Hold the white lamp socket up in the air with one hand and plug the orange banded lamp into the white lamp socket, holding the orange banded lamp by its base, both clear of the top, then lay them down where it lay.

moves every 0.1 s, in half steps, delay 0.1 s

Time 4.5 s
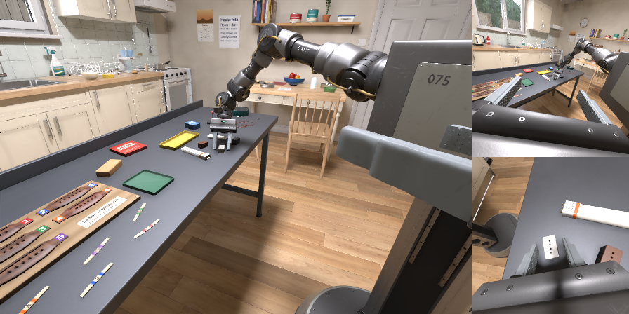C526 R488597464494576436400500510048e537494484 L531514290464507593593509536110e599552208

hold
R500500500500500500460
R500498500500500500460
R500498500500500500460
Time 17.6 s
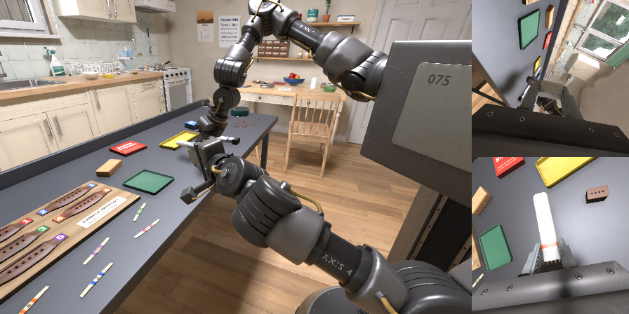C526 R468584439452587512557521579031e523475463 L474561380446517583474403503040e560571290

R487482430461500510500 L493496496513490477500e497494497
R487482427461502510500 L493496496512492482500e497496500
R487480427461502510500 L494496498509494486500
R489482429461500510500 L497498497505496491500
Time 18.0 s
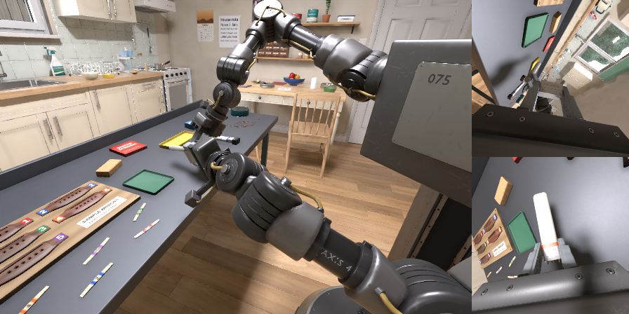C526 R465580425447584489556545570031e528479471 L472560379443518580460409492040e560571290

R487480430461500510500 L498500499
R487480430461500510500 L500500500501500498500
R487478430461502510500
R489478429461502510500
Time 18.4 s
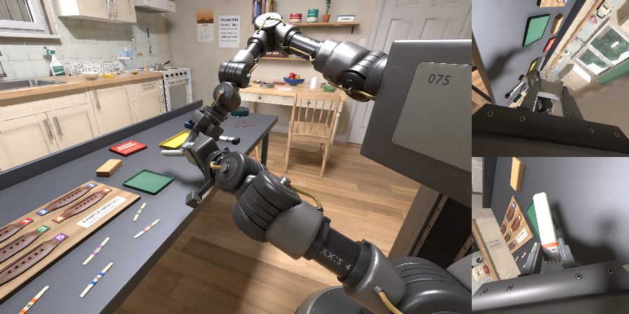C526 R462576411441574468553565555031e530487477 L472560379443518580457410490040e560571290

R487478430461500510500
R489478431461500510500
R489476434461500510500
R490476433461500510500
